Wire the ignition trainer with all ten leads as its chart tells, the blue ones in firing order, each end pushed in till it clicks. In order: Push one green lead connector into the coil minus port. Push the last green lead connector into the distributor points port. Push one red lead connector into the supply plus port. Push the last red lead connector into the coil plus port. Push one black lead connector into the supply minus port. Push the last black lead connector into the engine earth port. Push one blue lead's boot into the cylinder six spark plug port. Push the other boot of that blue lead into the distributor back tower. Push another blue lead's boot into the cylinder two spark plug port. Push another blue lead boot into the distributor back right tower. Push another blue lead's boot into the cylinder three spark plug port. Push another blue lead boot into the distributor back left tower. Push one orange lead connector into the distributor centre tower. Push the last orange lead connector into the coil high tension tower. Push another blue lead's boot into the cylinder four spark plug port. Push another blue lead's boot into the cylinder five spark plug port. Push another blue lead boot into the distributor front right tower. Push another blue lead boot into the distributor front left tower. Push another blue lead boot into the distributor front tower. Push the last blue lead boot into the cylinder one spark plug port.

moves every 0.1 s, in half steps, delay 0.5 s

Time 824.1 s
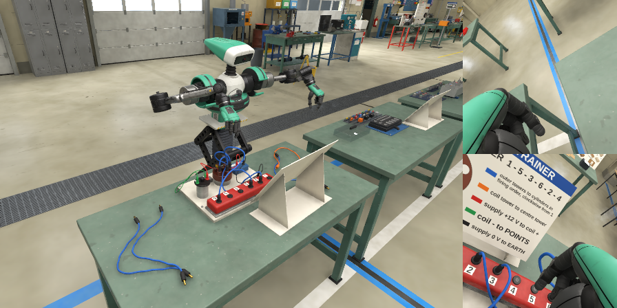C529 R506651567500600500553500415016t515525624i515568626m506544574r490540566l479539559e411628606 L631651673500600500425500566016t515475624i515432625m507456574r490460566l479461559e607628770

B499446498
B500448497
B500451498
B499456498
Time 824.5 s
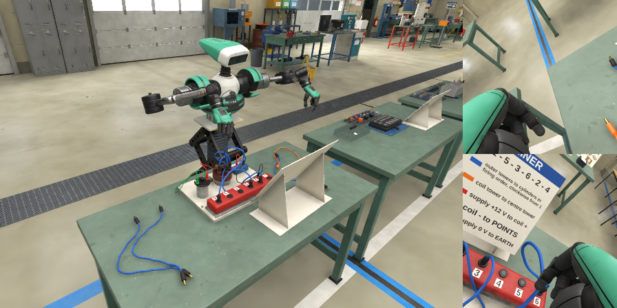C529 R493651557500600500552500415016t515525624i515568626m506544574r490540566l479539559e398628596 L619650663500600500426500567016t515475624i515432625m507456574r490460566l479461559e594628759

B499464498
B500474499
B500484500
hold
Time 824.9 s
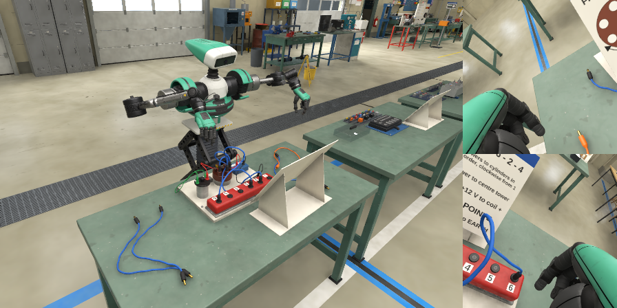C529 R474651543500600500551500414016t515525624i515568626m506544574r490540566l479539559e380628582 L601650647500600500426500567016t515475624i515432625m507456574r490460566l479461559e577628744

hold
hold
hold
hold
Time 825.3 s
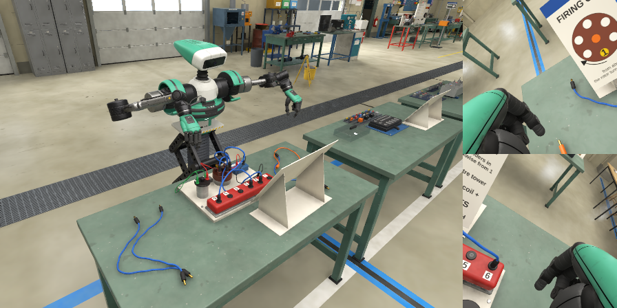C529 R462651534500600500551500414016t515525624i515568626m506544574r490540566l479539559e370628575 L589650638500600500426500567016t515475624i515432625m507456574r490460566l479461559e568628736

L501506498496490500500
L508516502488478501500
L516534508482468500500
L524548509478460501500
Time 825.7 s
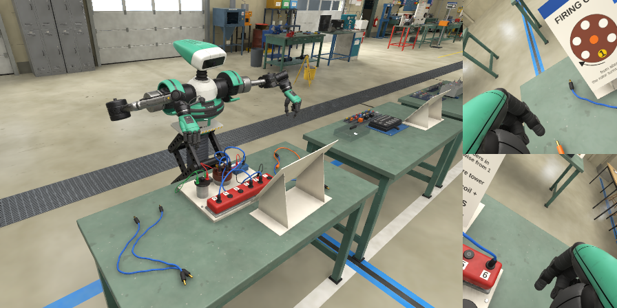C529 R463651534500600500551500414016t515525624i515568626m506544574r490540566l479539559e370628575 L590651638500600500426500567016t515475624i515432625m507456574r490460566l479461559e568628736

L528558507476456500500
L529564505476456500500
L529564505478456501500
L528564507478456501500
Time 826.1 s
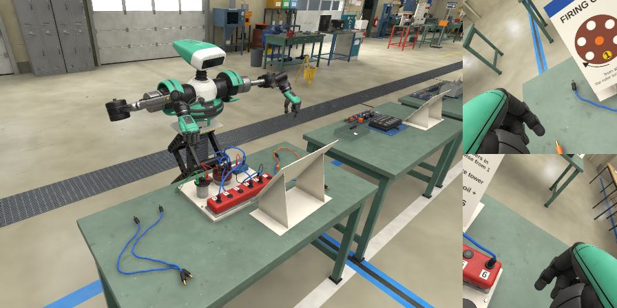C529 R462651534500600500551500414016t515525624i515568626m506544574r490540566l479539559e370628575 L591653638500600494419503559016t515475624i515432625m507456574r490460566l479461559e566628739

L528564507476456500500
L528564507476456500500
L528564507476456500500
L529566505478456501500
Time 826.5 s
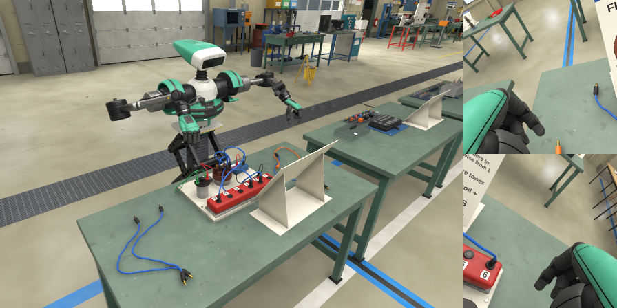C529 R462651534500600500551500414016t515525624i515568626m506544574r490540566l479539559e370628575 L597666639504597478405511530016t515475624i515432625m507456574r490460566l479461559e564628743

L529568505478456501500
L529568505478456501500
L529570505476456500500
L529572505476458500500
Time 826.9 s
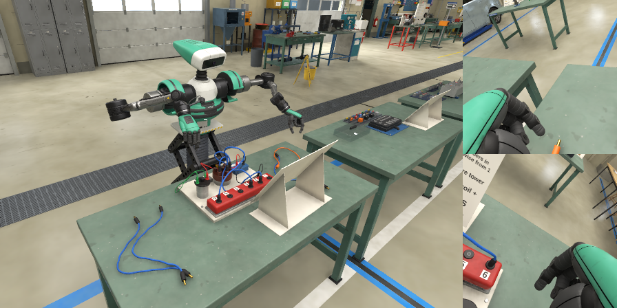C529 R462651534500600500551500414016t515525624i515568626m506544574r490540566l479539559e370628575 L602678640512593465401513500016t515475624i515432625m507456574r490460566l479461559e565630742

L529578505478458501500
L527582504480462500500e512540457
L522580504487470500500
L516570503491482500500
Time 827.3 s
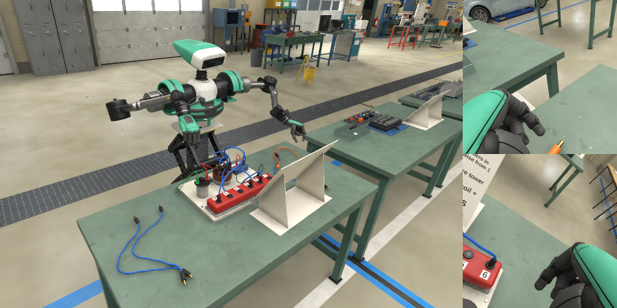C529 R462651534500600500551500414016t515525624i515568626m506544574r490540566l479539559e370628575 L610694640527585455408509463016t515475624i515432625m507456574r490460566l479461559e568638734

L505556503496492500500
L502538501
L500518500
hold
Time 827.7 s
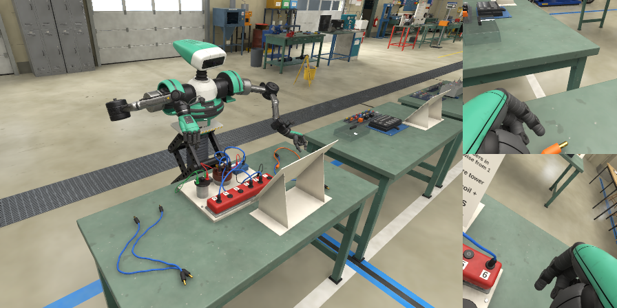C529 R462651534500600500551500414016t515525624i515568626m506544574r490540566l479539559e370628575 L617711641540578452422502437016t515475624i515432625m507456574r490460566l479461559e571646726

hold
hold
L502500501
L506502501500498500500
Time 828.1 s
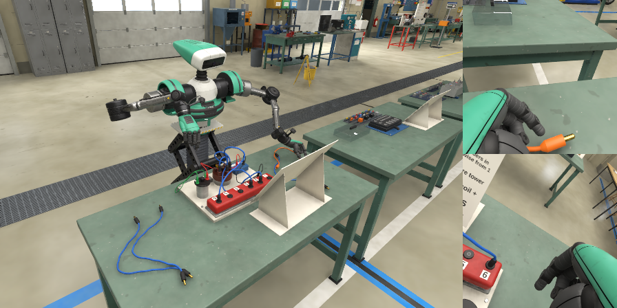C529 R462651534500600500551500414016t515525624i515568626m506544574r490540566l479539559e370628575 L618721641543576452426500433016t515475624i515432625m507456574r490460566l479461559e570651723

L509504500
L510504498
L510504498
L510504498
L509506500
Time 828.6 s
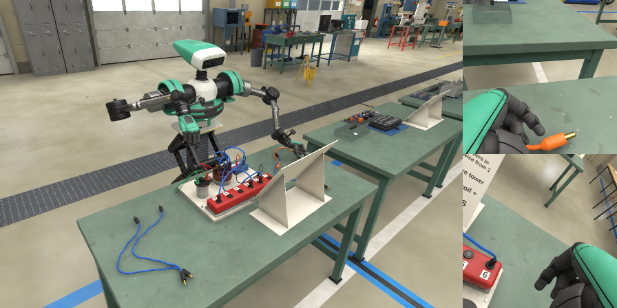C529 R462651534500600500551500414016t515525624i515568626m506544574r490540566l479539559e370628575 L619722642543577453426500433016t515475624i515432625m507456574r490460566l479461559e570651723

L507506499500498500500
L507506499
L507506499
L506508501
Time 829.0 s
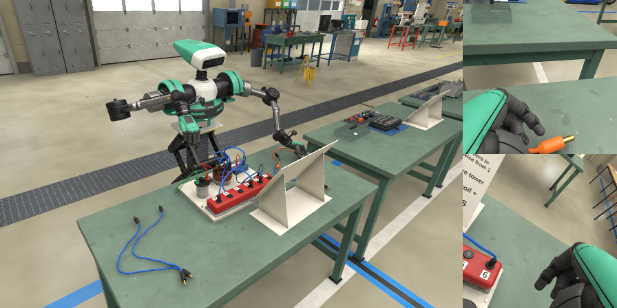C529 R462651534500600500551500414016t515525624i515568626m506544574r490540566l479539559e370628575 L621723641544577453426500432016t515475624i515432625m507456574r490460566l479461559e570651722

L503510499
L500510500
L500510500
L500510500
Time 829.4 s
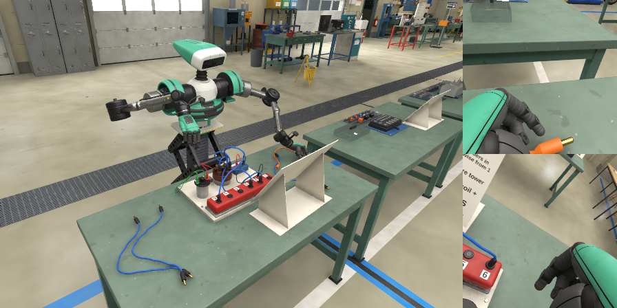C529 R462651534500600500551500414016t515525624i515568626m506544574r490540566l479539559e370628575 L623724641544577453427500432016t515475624i515432625m507456574r490460566l479461559e571652721

L500510500
L499508502
hold
hold
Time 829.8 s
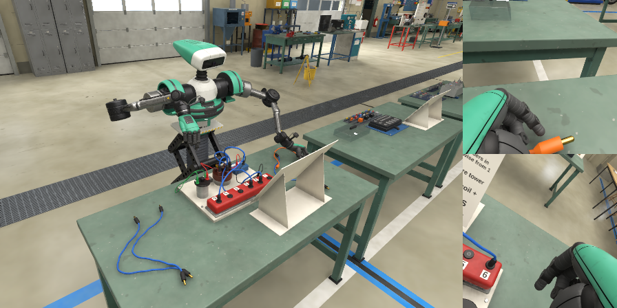C529 R462651534500600500551500414016t515525624i515568626m506544574r490540566l479539559e370628575 L623726641544577453427500432016t515475624i515432625m507456574r490460566l479461559e570653720

hold
hold
Lt499500500
hold
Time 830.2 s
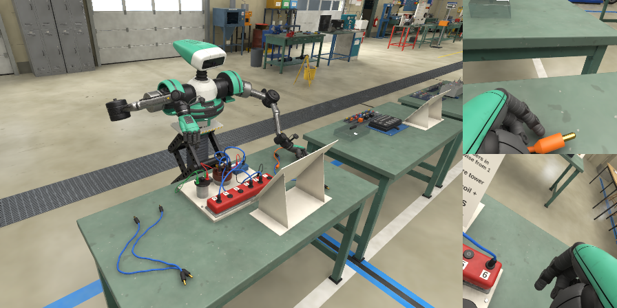C529 R462651534500600500551500414016t515525624i515568626m506544574r490540566l479539559e370628575 L623728641544577453427500432016t515475624i515432625m507456574r490460566l479461559e570654720

Li499500500
hold
Lt500498500i500501500
L500502500t500493499i501505499m500500498r500500498l500499498
Lt500491498i501507498m500500497r500500497l501500497
Lt500491498i501508498m500500497l501499497
Lt500492498i501507499m500500497r500500497l501499497
Lm500500497r500500497
Lt500497499i500503499m500500497l500500498
Lt500495499i500505499m500500497r500500497l500500498
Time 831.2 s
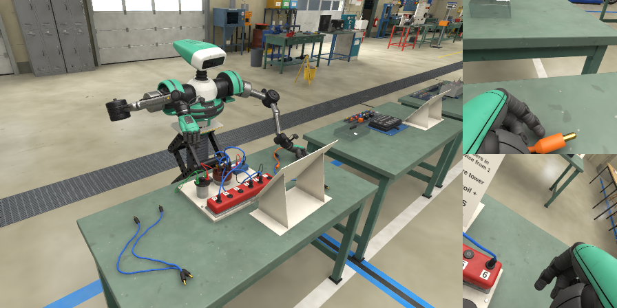C529 R462651534500600500551500414016t515525624i515568626m506544574r490540566l479539559e370628575 L623728641544577453427500432009t516470624i516436624m507456572r490460564l479461558e570654720

Lm500500497l500500498
Lt500497500i500503500m500500499r500500499
Lt500499500i501500500m500500501r500500501l500500501
Lt500501500i500499500m500500502r500500502
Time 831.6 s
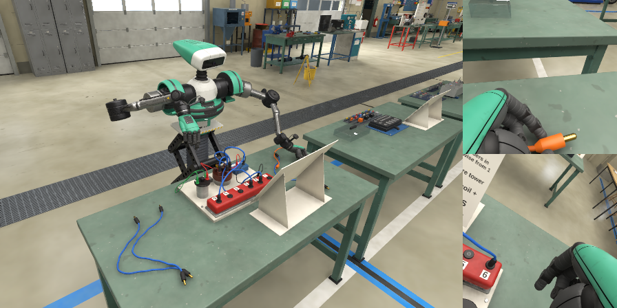C529 R462651534500600500551500414016t515525624i515568626m506544574r490540566l479539559e370628575 L623728641544577453427500432004t516466623i516439624m507456568r490460561l479460555e570654720

Lt500502500i500498500
hold
hold
Lt500501500
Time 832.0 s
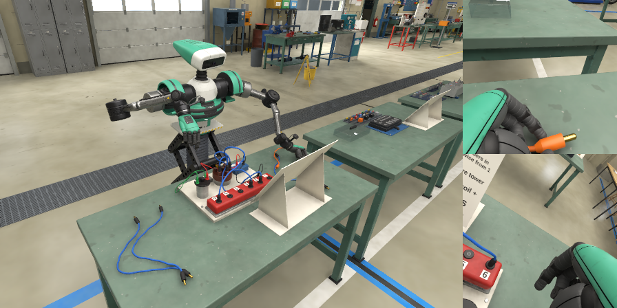C529 R462651534500600500551500414016t515525624i515568626m506544574r490540566l479539559e370628575 L623728641544577453427500432004t516466623i516439625m507456566r490460559l479460553e570654720

Lt500502500
hold
hold
hold
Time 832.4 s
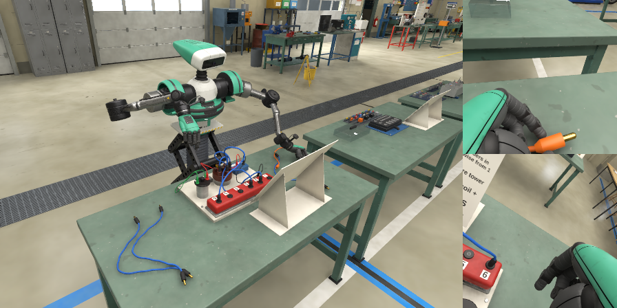C529 R462651534500600500551500414016t515525624i515568626m506544574r490540566l479539559e370628575 L623728641544577453427500432007t516468623i516437624m507456568r490460561l478460554e570654720

Lt500499500
Li500499499
hold
hold
Li500501500
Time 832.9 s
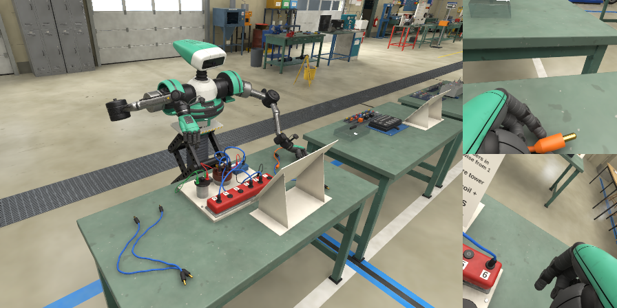C529 R462651534500600500551500414016t515525624i515568626m506544574r490540566l479539559e370628575 L623728641544577453427500432008t516469623i516436624m507456568r490460561l478460554e570654720

hold
Lt499501499
L500502500
Lt499499501i499498502m499500506r500500505l500501505
L500502500t499501502i499499502
Lt499500502
Lt499498501i499503501m500500502
Lt499497500i500504500
Lt499496500i500505500
Lt500497499i501504499
Lt501489496i502511496m500500498r500500498l501500499
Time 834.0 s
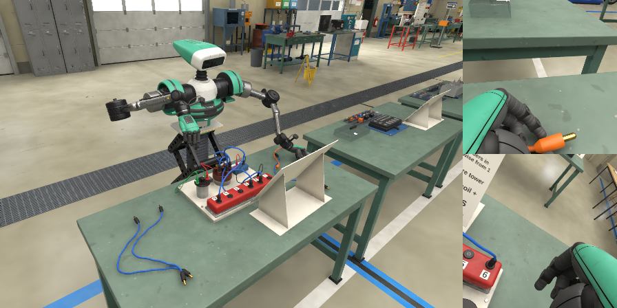C529 R462651534500600500551500414016t515525624i515568626m506544574r490540566l479539559e370628575 L623728641544576453427500432007t516468624i516437625m506456572r490460565l478461558e570654719

Lt501481493i503519492m500500497r500500497l501500497
Lt501478492i503521491m500500497
Li503520492m500500497r500500497l501500497
Lm500500497r500500497l501499498
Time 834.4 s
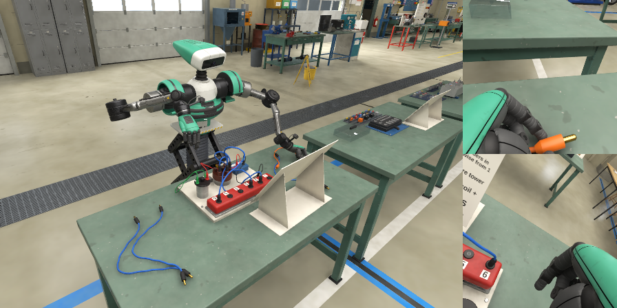C529 R462651534500600500551500414016t515525624i515568626m506544574r490540566l479539559e370628575 L623728641544576453427501432005t516467625i516439626m506456574r490460566l478461559e570654720

Lt501479492m500500497l501499498
Lm500500497r500500497l500500498
hold
L500494500m500500497r500499497l500500498
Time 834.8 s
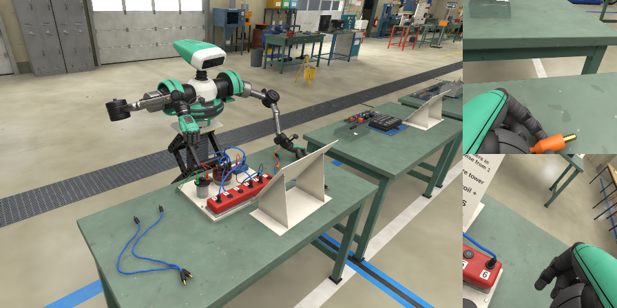C529 R462651534500600500551500414016t515525624i515568626m506544574r490540566l479539559e370628575 L623728641544576453427500432003t516466624i516441625m506456571r490460563l479461557e570654719

L496472498
L491440496t501481493i503518493m500500497l500499498
L478414490t501488496i502512496m500500497r499499498
L466400484502502501500t501487496i502513496l500499499
L455400479504508502500t501485495i503515494m500499498r499499499
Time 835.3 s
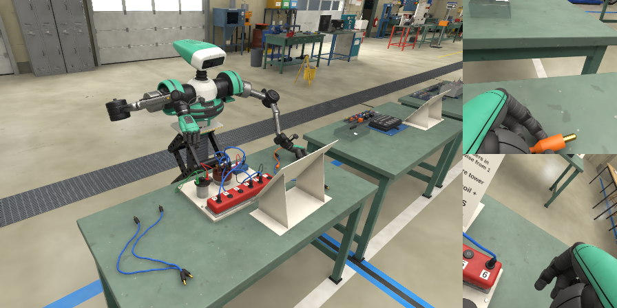C529 R462651534500600500551500414016t515525624i515568626m506544574r490540566l479539559e370628575 L623728641544576453427500432003t516466624i516441625m506456567r491460559l479460553e570654720

L448408475507516503500t501483494i503518493r500498499l500499500
L444416474511526505500t502481493i504520492
L440420472514532504500t502480493
L437426470516534503500e505474504
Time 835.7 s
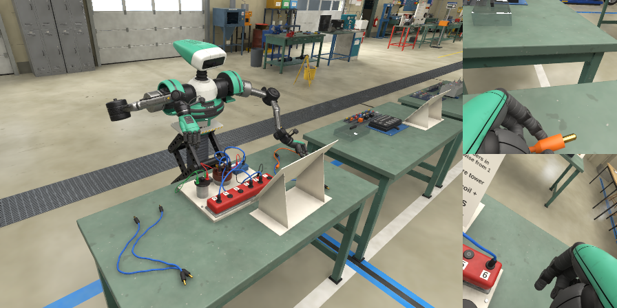C529 R462651534500600500551500414016t515525624i515568626m506544574r490540566l479539559e370628575 L621717640544577453427500432003t515466624i516441625m506456564r490459557l479460552e571650722

L433434468517538501500
L433440468517540501500
L433446468517540501500t504482493i499519492
L431450468518540500500t505481493
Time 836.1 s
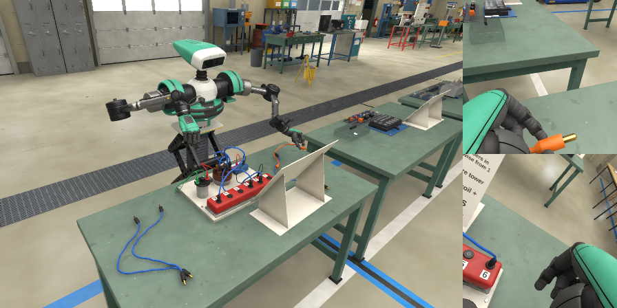C529 R462651534500600500551500414016t515525624i515568626m506544574r490540566l479539559e370628575 L608696634535581452418502443003t515466624i518441625m506455562r490457556l478458551e571643726

L431454468517542497500t505482493
L433460468516544494500t503488496i502512496
L433464468516544494500t502490497i502510497l500500499
L433470468517544492500t500491497i501508497
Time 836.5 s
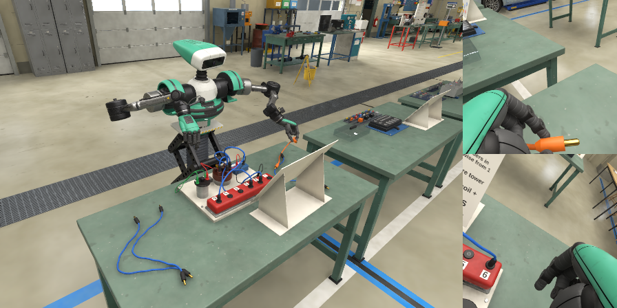C529 R462651534500600500551500414016t515525624i515568626m506544574r490540566l479539559e370628575 L595683629523586455407506464003t514465624i520441626m506455562r490457556l478458551e572640725

L433474468516544490500e510492469
L435478469514546489500
L435480469514546489500
L435484469513544486500t500491498l500500501
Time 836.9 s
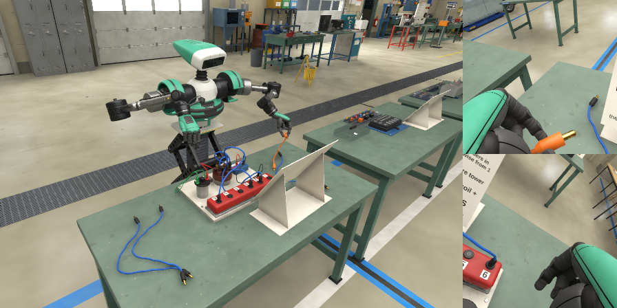C529 R462651534500600500551500414016t515525624i515568626m506544574r490540566l479539559e370628575 L579673621511592462401512500004t517466624i516441625m506455562r490457556l478458551e574639720

L435486469512544484500
L436488472512544484500t499491498
L436490472511544481500
L436490472509544480500
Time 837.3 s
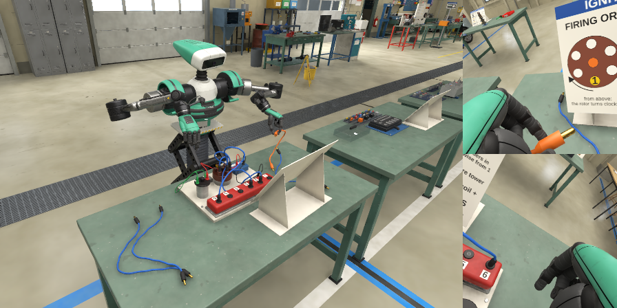C529 R462651534500600500551500414016t515525624i515568626m506544574r490540566l479539559e370628575 L564668615507595470407517534004t517466624i516440625m506455562r490457555l478458550e576639713

L436492472509544480500
L433494473510544478500e501490452
L435496474508542477500
L435496474507542477500
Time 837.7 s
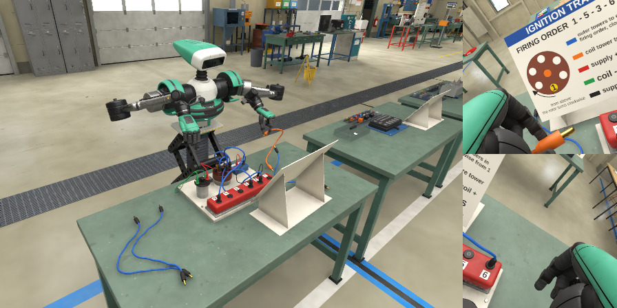C529 R462651534500600500551500414016t515525624i515568626m506544574r490540566l479539559e370628575 L550665609510597477426522563004t517466624i516440625m506455562r490457556l478458551e576639703

L435496474505542476500l501500500
L435496474504542473500
L435498474504542473500
L435496474504540473500e485484447
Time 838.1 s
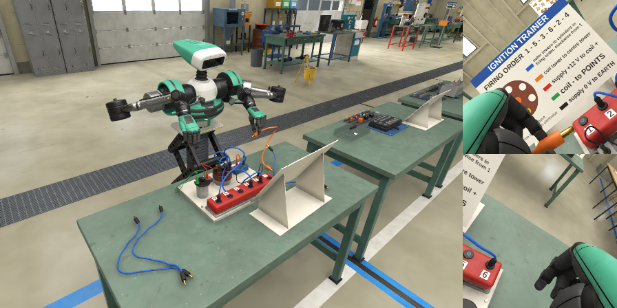C529 R462651534500600500551500414016t515525624i515568626m506544574r490540566l479539559e370628575 L537664603519596480455526585004t517466624i516440625m506455562r490457556l478458551e576638692

L434498476502540472500t500489496i502511497e483480448
L432498475502540472500i501510497
L432498475500538471500t499488496i502512496
L432498475498538471500
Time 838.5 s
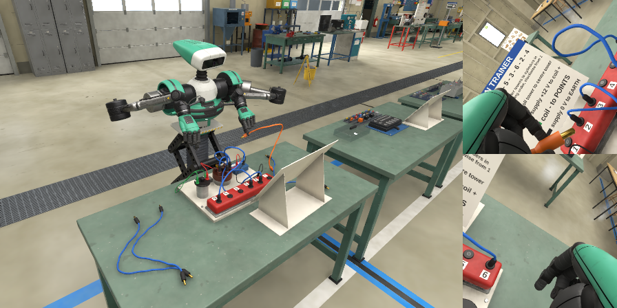C529 R462651534500600500551500414016t515525624i515568626m506544574r490540566l479539559e370628575 L523663597531592477489528595004t517466624i516440625m506455562r490457556l478458551e574637680

L433502477499538469500t499491497i502510497
L434504476499538469500
L434506476497538470500e469478454
L436514476495538469500t500488496i502512496e467478458
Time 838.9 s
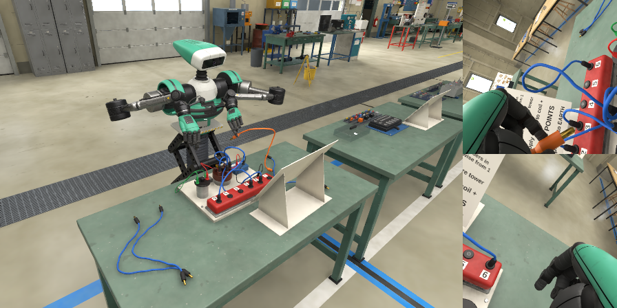C529 R462651534500600500551500414016t515525624i515568626m506544574r490540566l479539559e370628575 L510662590542585468522524594004t517466624i516440625m506455562r490457556l478458551e569633668

L437522479495536469500t501486496i502515495
L437534479495534469500t501484495i502517494
L445548481496528476500t502482494i503519493
L458560485497516488500t502480493i504521492
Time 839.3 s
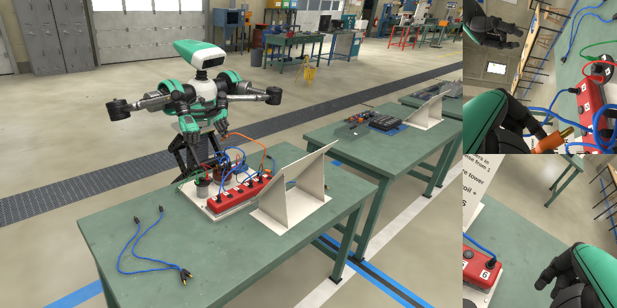C529 R462651534500600500551500414016t515525624i515568626m506544574r490540566l479539559e370628575 L496663584550574455552515584004t516466624i516440625m506455562r490457556l478458551e563629657

L474562490
L487550494t501482493i501519492
L496532498t501488496i497512495
L499514502t502492498i497509497
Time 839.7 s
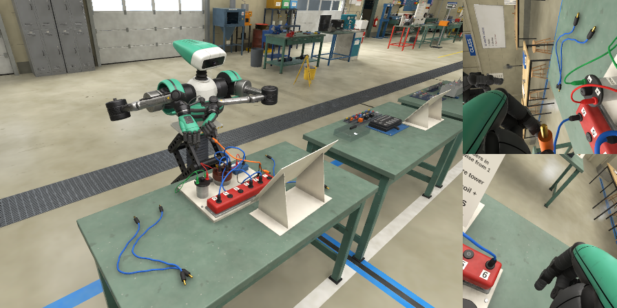C529 R462651534500600500551500414016t515525624i515568626m506544574r490540566l479539559e370628575 L482668579552560440574502567003t515466624i516440625m506455562r490457556l478458551e555628648

Li500509497
hold
hold
hold
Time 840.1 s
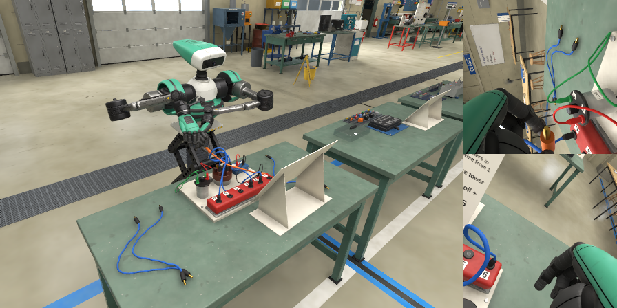C529 R462651534500600500551500414016t515525624i515568626m506544574r490540566l479539559e370628575 L478680577552558437577500564003t515465624i519441626m506455562r490457556l478458551e551634645

hold
hold
hold
hold
